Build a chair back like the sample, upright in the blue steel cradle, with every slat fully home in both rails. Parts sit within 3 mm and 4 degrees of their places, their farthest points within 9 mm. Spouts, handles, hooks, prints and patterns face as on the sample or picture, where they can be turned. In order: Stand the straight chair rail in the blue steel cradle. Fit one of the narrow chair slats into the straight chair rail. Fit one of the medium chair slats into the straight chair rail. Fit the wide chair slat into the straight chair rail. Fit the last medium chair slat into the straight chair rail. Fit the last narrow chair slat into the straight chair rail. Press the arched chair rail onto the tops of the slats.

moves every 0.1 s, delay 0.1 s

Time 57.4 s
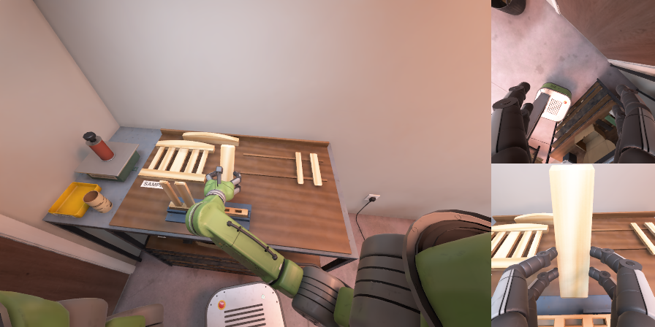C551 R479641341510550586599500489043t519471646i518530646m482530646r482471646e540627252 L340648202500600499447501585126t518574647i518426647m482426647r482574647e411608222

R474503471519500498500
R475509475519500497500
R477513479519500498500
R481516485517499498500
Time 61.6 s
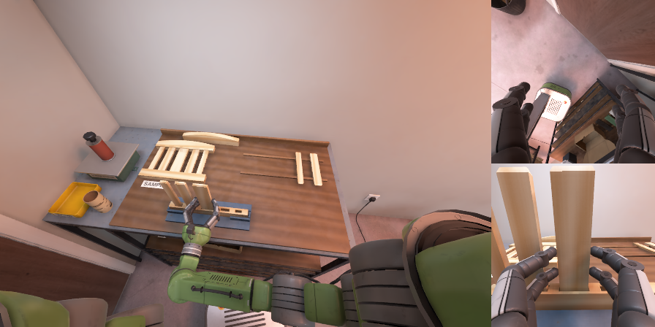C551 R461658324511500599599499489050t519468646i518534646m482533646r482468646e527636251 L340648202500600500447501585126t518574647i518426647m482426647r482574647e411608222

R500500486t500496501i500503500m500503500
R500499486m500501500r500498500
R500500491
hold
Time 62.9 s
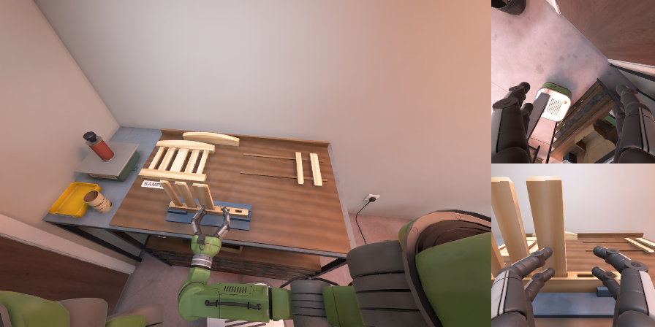C551 R472658315510507599599498490061t519461646i518539646m482538646r482461646e539636249 L340648202500600500447501585126t518574647i518426647m482426647r482574647e411608222

R549494514486501502500
R544493525483501502500
R536493535482501502500
R529493543481501502500e505494483
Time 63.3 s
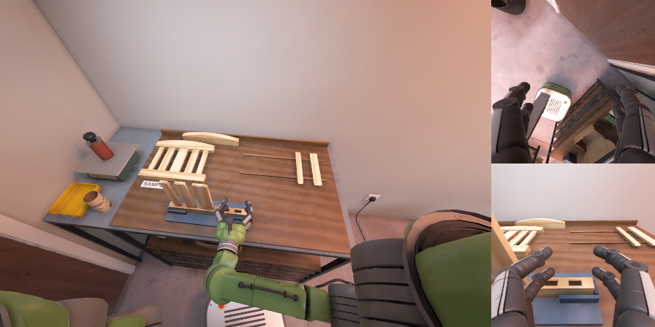C551 R492656322510530595599498490061t519461646i518539646m482539646r482461646e558631246 L340648202500600500447501585126t518574647i518426647m482426647r482574647e410608222

R522494549481501502500e487498489
R517495553482500502500e473499500
R514496556482500503500
R514498557482500503500
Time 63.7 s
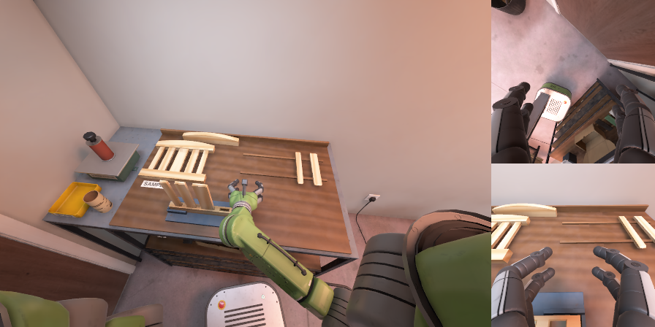C551 R500654343510555583599498489061t519461646i518539646m482539646r482461646e555629242 L340648202500600500447500585126t518574647i518426647m482426647r482574647e410608222

R517501555482500502500
R522503552482500502500
R531503545482500503500
R540504536482500503500
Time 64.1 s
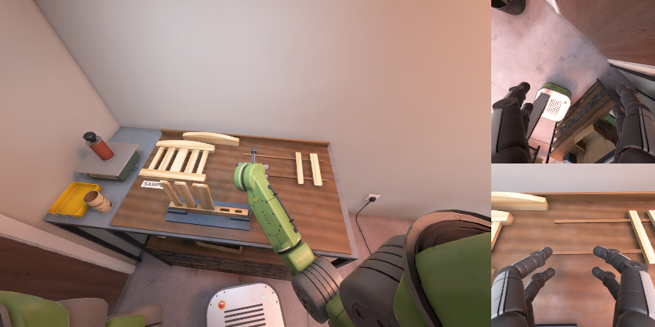C551 R508656365508575565599499490061t519461646i518539646m482539646r482461646e541626256 L340648202500600500447501585126t518574647i518426647m482426647r482574647e411608222

R548504527483500502500
R552503519485500502500
R555503512486500502500
R556502508487501501500
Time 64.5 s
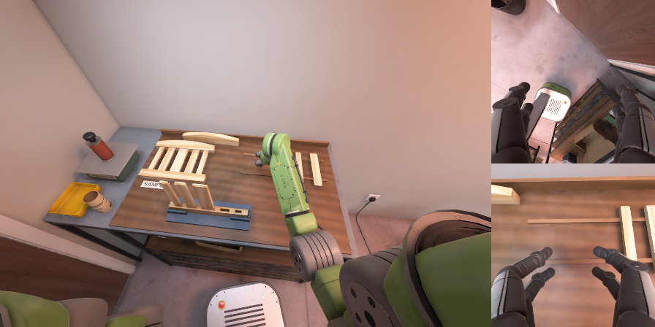C551 R528658375505589545599500490061t519461646i518539646m482539646r482461646e540620272 L340648202500600500447501585126t518574647i518426647m482426647r482574647e411608222

R556502506487501501500
R557503504488500501500
R557504502488500501500
R557506501488500501500
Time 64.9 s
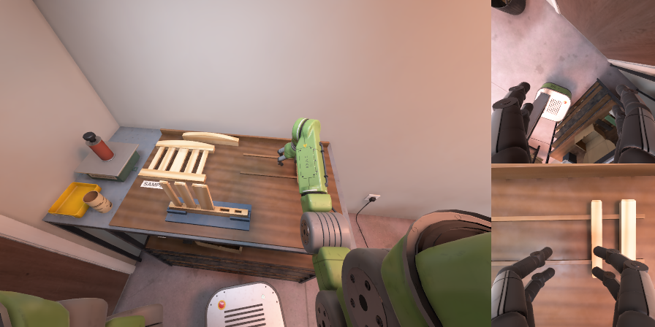C551 R552660378503596527599500490061t519461646i518539646m482539646r482461646e547615283 L340648202500600500447501585126t518574647i518426647m482426647r482574647e410608222

R556508501488500501500
R554511500488501501500
R547513499489501501500
R537515499491500500500
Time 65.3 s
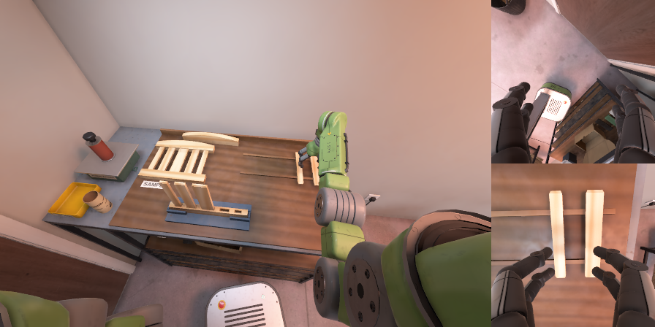C551 R575664378500600509599501489061t519461646i518539646m482539646r482461646e556608296 L340648202500600500447501585126t518574647i518426647m482426647r482574647e410608222

R525513499494500500500
R514510499496500500500
R506505498
hold
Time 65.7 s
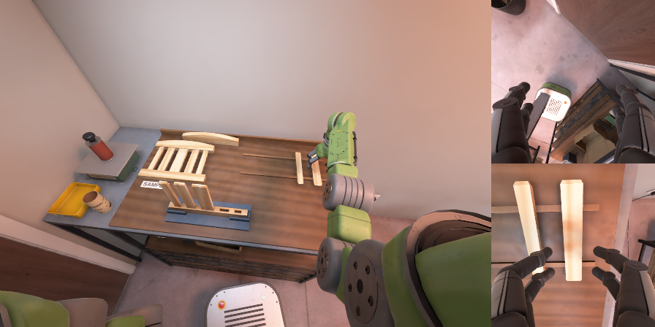C551 R584670377500600500599500489061t519461646i518539646m482539646r482461646e562604303 L340648201500600499447501585126t518574647i518426647m482426647r482574647e410608221

hold
hold
hold
hold
R500509502t500505500i500495500m500495500r500505500
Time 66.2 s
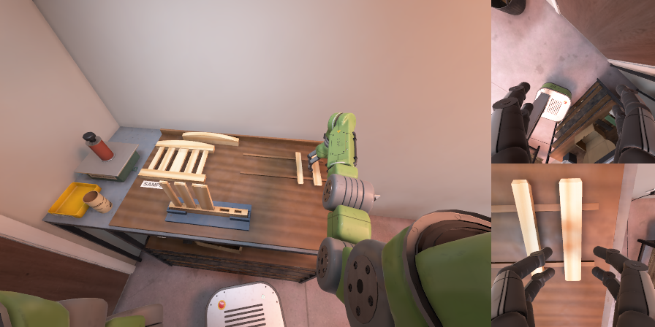C551 R585670377500600500599500489061t519461646i518539646m482539646r482461646e563604303 L340648201500600499447501585126t518574647i518426647m482426647r482574647e410608222

R500519503
R500522502500501500500t500505500i500495500m500495500r500505500
R500519501t500505500i500495500m500495500r500505500
R501512500t500505500i500495500m500495500r500505500
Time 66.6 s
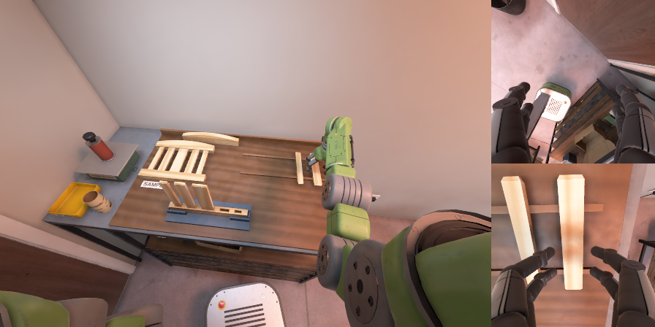C551 R584676378500600500599500489053t519466647i518535646m482534646r482466646e563606305 L340648201500600499447501585126t518574647i518426647m482426647r482574647e410608222

R500506499t500505500i500495500m500495500r500505500
Rt500505500i500495500m500495500r500505500
Rt500505500i500495500m500495500r500505500
Rt500505500i500495500m500495500r500505500
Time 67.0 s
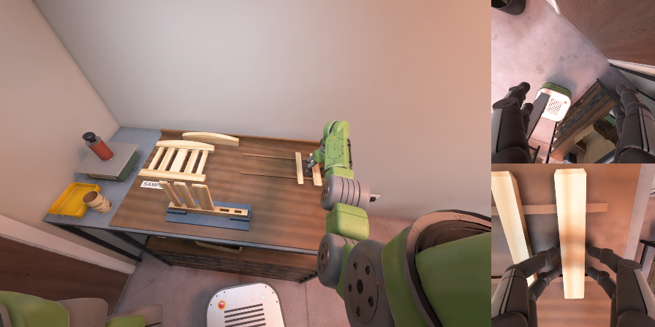C551 R584680378500600500599500489041t519472647i518529646m482529646r482471647e563608305 L340648201500600499447501585126t518574647i518426647m482426647r482574647e410608222

R501500499t500505500i500495500m500496500r500505500
Rt500502500i500495500m500495500r500505500
Ri500499500m500499500r500501500
Rt500514495i500482494m500482494r500518494
R500499499t499526489i500465484m500465484r500535484
R497495499501500500500t499534482i500455473m500455473r500545473
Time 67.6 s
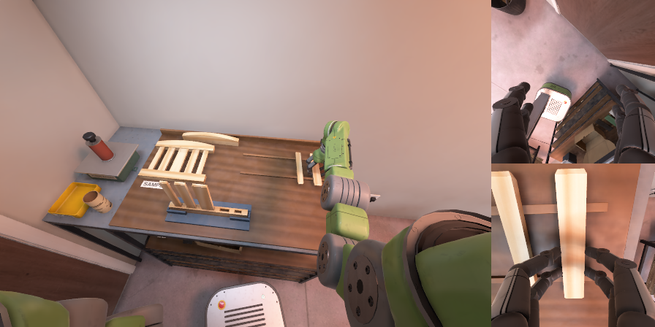C551 R585680378500600500599500489032t519477647i518524647m482524646r482476647e563608305 L340648201500600499447501585126t518574647i518426647m482426647r482574647e410608222

R492490500502500500500t500532483i500455474m500456474r500544474
R483484501504500499500r500543475
R472479502507500499500t500531484
R462477503510500499500
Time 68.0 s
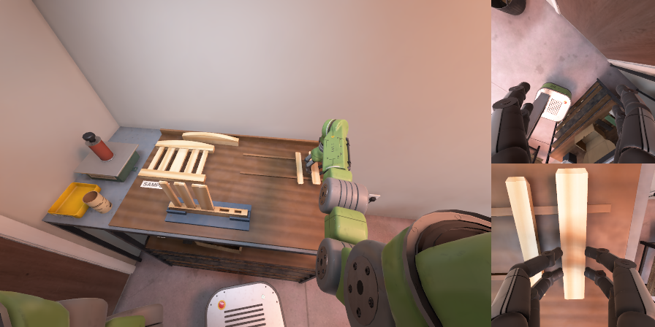C551 R580676379501600503599500489029t519479646i518523646m482523646r482478646e560608302 L340647201500600499447501585126t518574647i518426647m482426647r482574647e410608221

R455478503512500499500
R450480502513500499500
R448483502513500499500
R448485501514500499500
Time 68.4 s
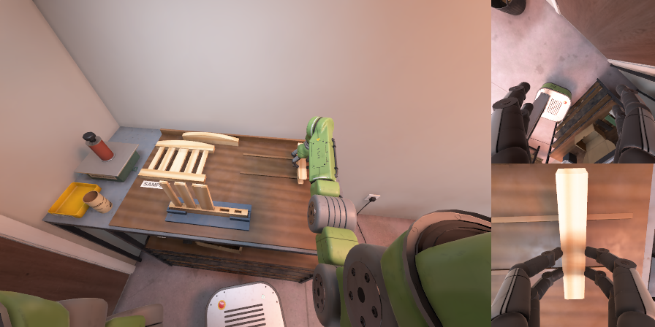C551 R562666381503598520599499488029t518478646i518523646m482523646r482478646e551613292 L340648201500600499447501585126t518574647i518426647m482426647r482574647e410608222

R449487500514499499500
R449487497515499499500
R449486495516500499500
R450487492516500499500
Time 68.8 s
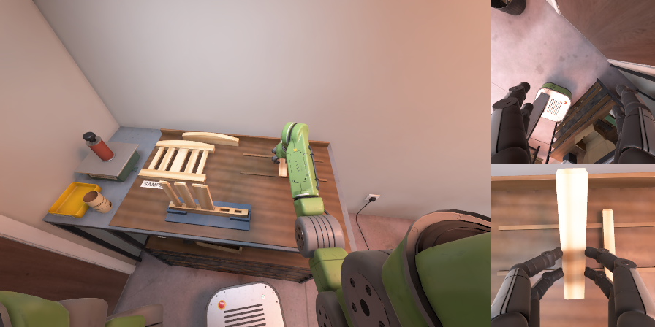C551 R539660382505591541599499489029t518478646i518523646m482523646r482478646e543619281 L340648202500600499447501585126t518574647i518426647m482426647r482574647e410608222

R450486489516500498500
R452485483517500498500
R455484477518499498500
R461484470518499499500
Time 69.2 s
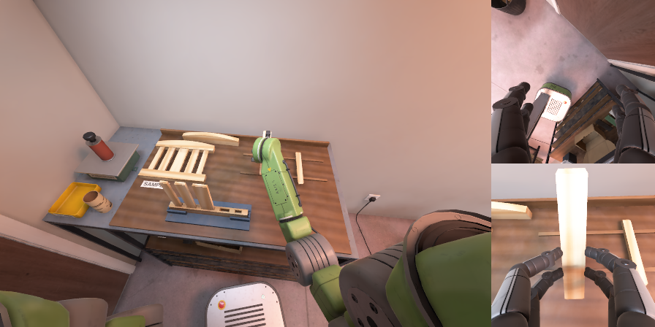C551 R517654378508578562599499488029t518478646i518523646m482523646r482478646e538625269 L340648202500600499447501585126t518574647i518426647m482426647r482574647e411608222

R467484464518500499500
R473484458519500498500
R478485454518500498500
R481488451517500498500
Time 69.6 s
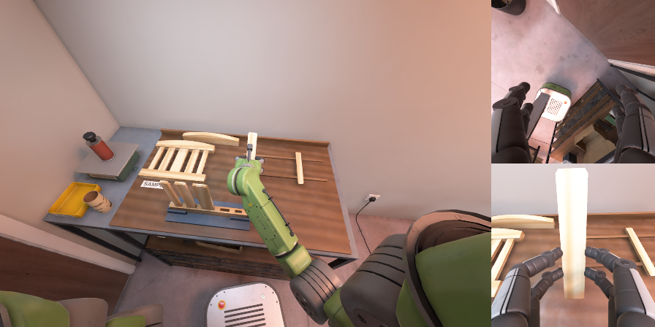C551 R502646363509558581599500489029t518479646i518523646m482523646r482478646e542630254 L340648202500600499447501585126t518574647i518426647m482426647r482574647e411608222

R484491450517500498500
R484495451518500498500
R482500454518500498500
R478507458518501497500
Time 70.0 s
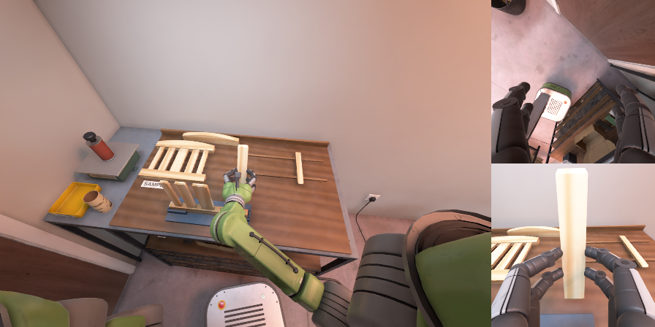C551 R493641342510535593599500489029t518479646i518523646m482523646r482478646e552632245 L340648202500600499447501585126t518574647i518426647m482426647r482574647e411608222

R474512463518501497500
R473516471516500498500
R475518479514500499500
R482516487509501499500
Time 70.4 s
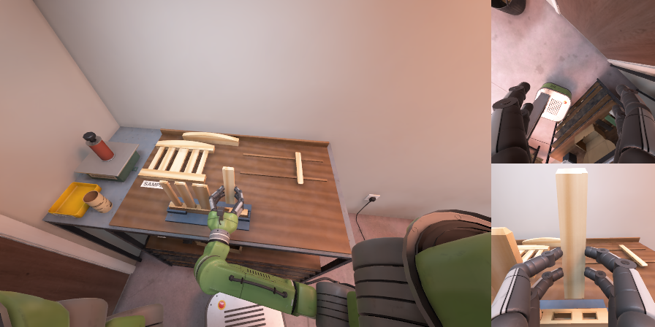C551 R482644326510510599599500490029t518479646i518523646m482523646r482478646e551636247 L340648202500600500447501585126t518574647i518426647m482426647r482574647e410608222

R490511494505500499500
R496506498
hold
hold
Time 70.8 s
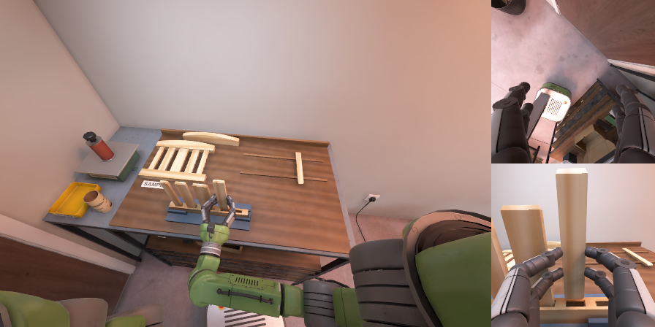C551 R477649322511500599599500489029t518479646i518523646m482523646r482478646e546638248 L340648202500600499447501585126t518574647i518426647m482426647r482574647e411608222

hold
hold
hold
R501503500
R502507500500501500500
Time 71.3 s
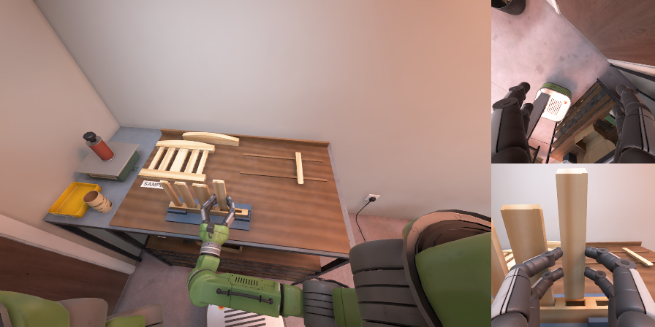C551 R477649322511500599599500489029t518479646i518523646m482523646r482478646e546638248 L340648202500600500447501585126t518574647i518426647m482426647r482574647e411608222

R502508500
R502508500
R501510500
R501512500
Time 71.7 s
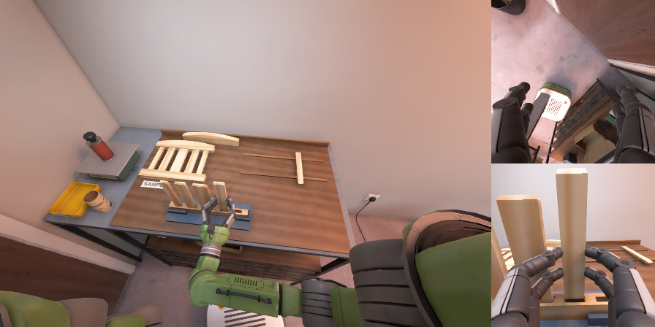C551 R477652322512500599599500488029t518479646i518523646m482523646r482478646e545639249 L340648202500600500447501585126t518574647i518426647m482426647r482574647e411608222

R501514501
R502517501499500500500
R503521501498500499500
R502519501
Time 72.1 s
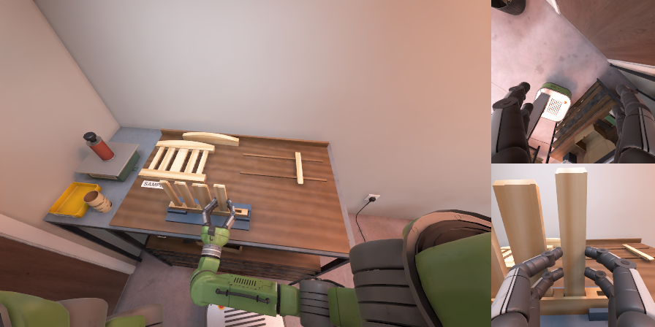C551 R477656323511499599599500489029t519479646i518523646m482523646r482478646e544640249 L340648202500600500447500585126t518574647i518426647m482426647r482574647e410608223

R502514502498500500500
hold
R503509501
R502504501498500499500
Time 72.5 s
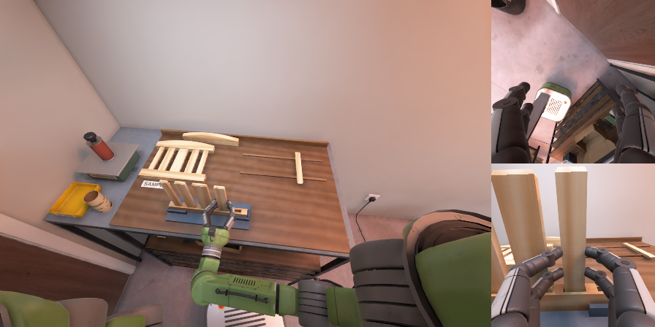C551 R476658323511499599599500489029t519479645i518524646m482524646r482479646e542640250 L340648202500600500447500585126t518574647i518426647m482426647r482574647e410608223

R502502501
R502501501
R502501500500500500500
hold
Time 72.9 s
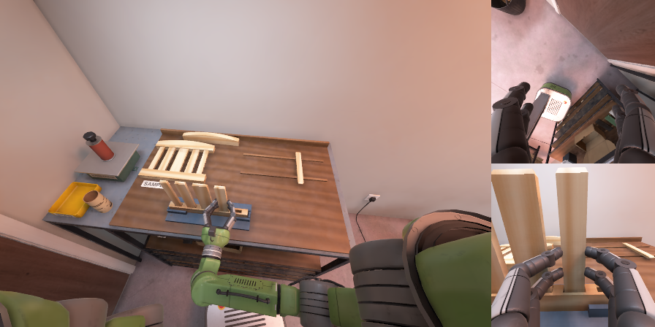C551 R477658323511500599599499489029t519479645i518524646m482523646r482478646e544640249 L340648202500600500447501585126t518574647i518426647m482426647r482574647e411608222

R501501500
hold
Rt500524489i500465483m500465483r500534483
Rt500509497i500487496m500487496r500513496
R501502500t500499500i500500501m500500501r500500501
Rt500499500i500501500m500501500r500499500
Rt500498500i500501500m500501500r500499500
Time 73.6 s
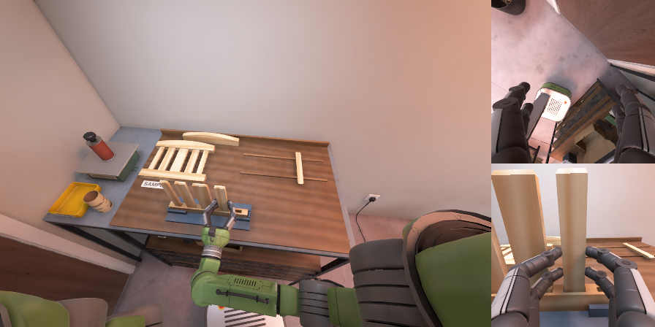C551 R477658322511500599599499489033t519477646i518526647m482525647r482477647e544640249 L340648202500600500447501585126t518574647i518426647m482426647r482574647e411608222

Ri500501499m500501499r500499499
R501501499t500496500i500503500m500503500r500495500
R501500495t500495500i500504500m500504500r500494500
R500499490i500503500m500503500
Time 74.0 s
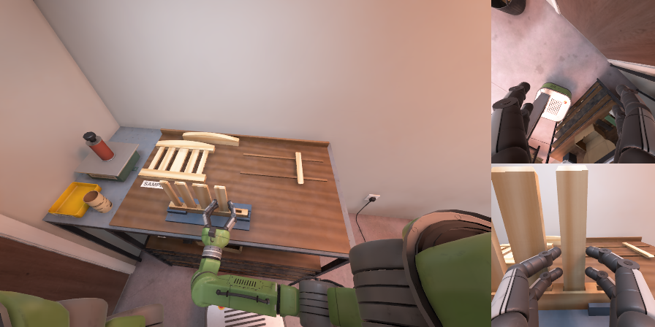C551 R477658322511500599599499489038t519474646i518528646m482528646r482474646e544640249 L340648202500600500447501585126t518574647i518426647m482426647r482574647e411608222

R500499486
R499500485r500499500
R500500491
Rt500500501
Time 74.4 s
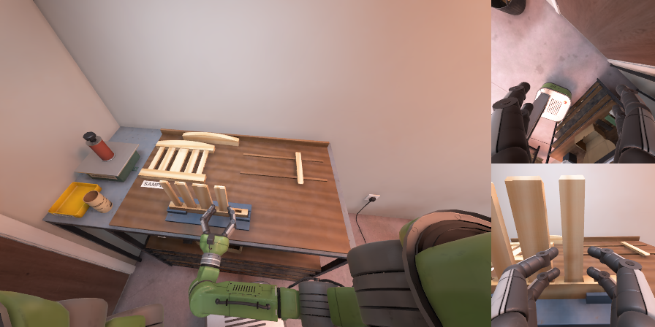C551 R476658316511500599599499489043t519471646i518530646m482530646r482470646e544640249 L340648202500600500447501585126t518574647i518426647m482426647r482574647e411608222

hold
hold
R506500498t500497500i500503500m500503500r500497500
R513499496t500496500i500504500m500504500r500496500
R525498494499500500500t500496500
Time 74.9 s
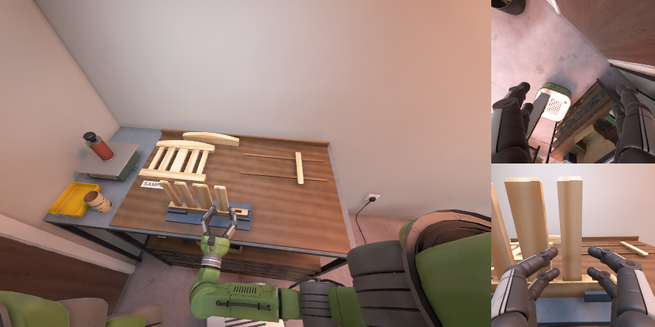C551 R478658316511500599599499489046t519469647i518531646m482531646r482469646e545640249 L340648202500600500447501585126t518574647i518426647m482426647r482574647e411608222

R535496494497500501500
R542493499495500501500
R545490508494501501500
R541487520491501501500
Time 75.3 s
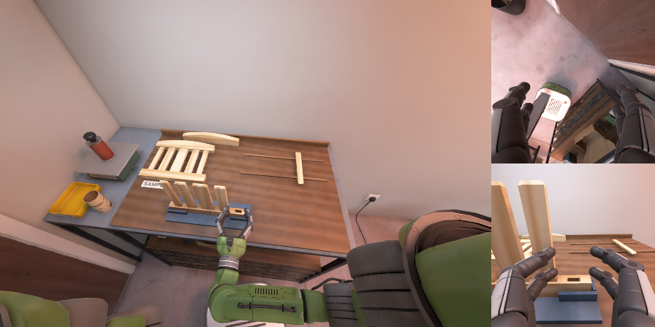C551 R493656315511506599599499489051t519466647i518534646m482534646r482466646e559637248 L340648202500600500447501585126t518574647i518426647m482426647r482574647e411608222

R533486531489501501500
R522486541486501501500
R513487547485500502500e486498479
R504490550484500502500e470503490
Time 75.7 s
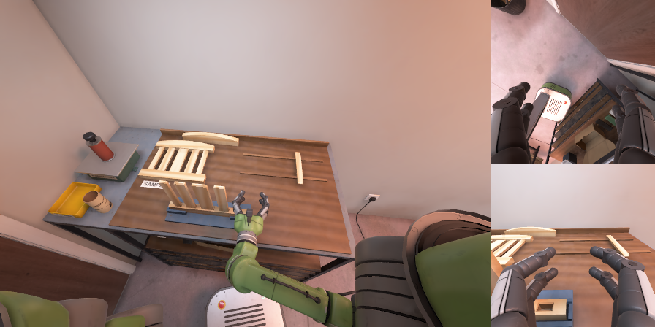C551 R505651329512524596599499488051t519466647i518534646m482534646r482466646e569632240 L340648202500600500447500585126t518574647i518426647m482426647r482574647e410608222

R499492552483500502500
R496494552482500503500
R495498550481500503500
R496500547481499503500
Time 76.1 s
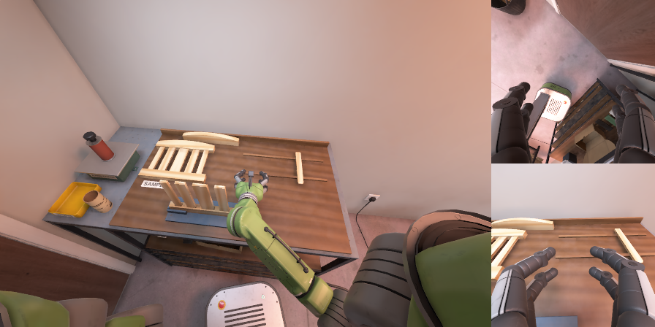C551 R504649351511548587599499488052t519466647i518534646m482534646r482466646e554632241 L340648202500600500447501585126t518574647i518426647m482426647r482574647e410608222

R500502543481499503500
R505504538481500502500
R511506535481500502500
R520507529482500503500
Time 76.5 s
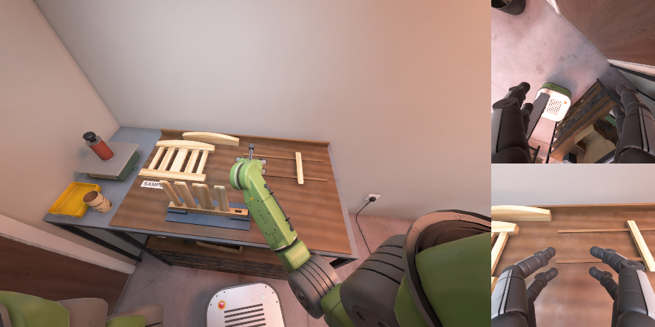C551 R505651368509571570599499488052t519466647i518534646m482534646r482466646e540628258 L340648202500600500447501585126t518574647i518426647m482426647r482574647e411608222

R528508524482500503500
R537510519482500503500
R544511515482500502500
R549511510483500502500
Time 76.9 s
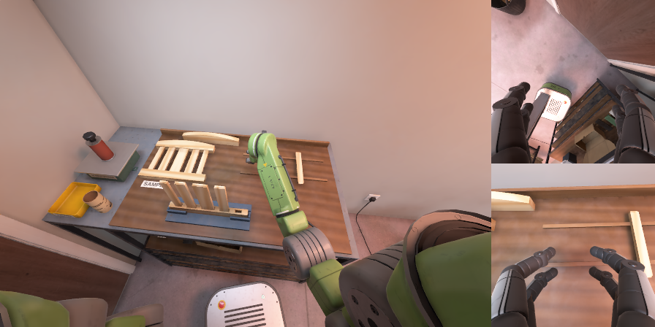C551 R518656377506587549599500489052t519466647i518534646m482534646r482466646e537622274 L340648202500600500447501585126t518574647i518426647m482426647r482574647e411608222

R550511507484500502500
R552512504485500502500
R553513502486500502500
R552514500486500502500
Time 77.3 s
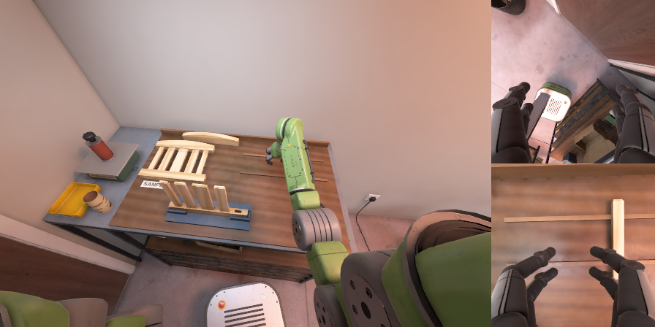C551 R539662380503596527599500489052t519466647i518534646m482534646r482466646e542616286 L340648202500600500447501585126t518574647i518426647m482426647r482574647e410608222

R550513499486500501500
R545513498487500501500
R537512498489500501500
R526510499492500500500
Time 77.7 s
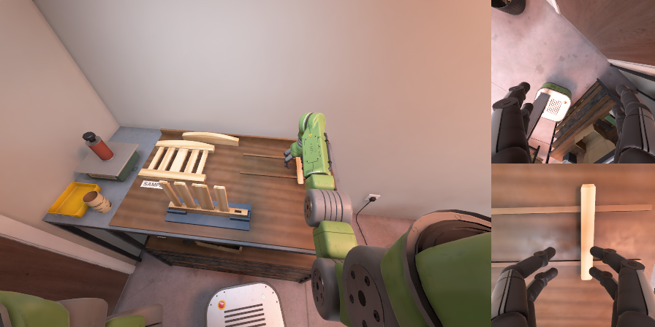C551 R559668379500600507599501489052t519466647i518534646m482534646r482466646e550610297 L340647201500600500447501585126t518574647i518426647m482426647r482574647e410608222

R515506499495500500500
R506502499
R502500499
hold
